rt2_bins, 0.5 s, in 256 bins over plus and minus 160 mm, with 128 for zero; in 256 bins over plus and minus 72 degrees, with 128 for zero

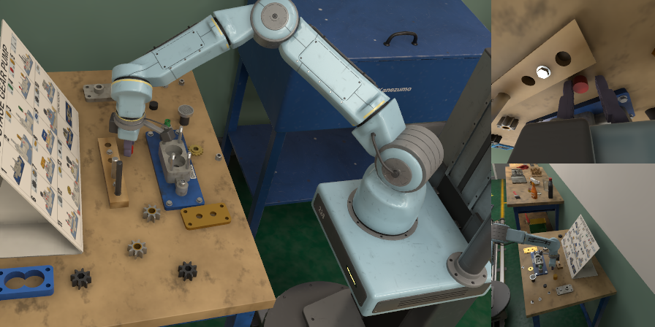R 601 -269 16, 0 0 -100, -34 -94 0, 31. Camera 821 788 1071, -32 -65 -69, -94 28 17

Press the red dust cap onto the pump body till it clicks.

0 128 128 128 128 127 128 255
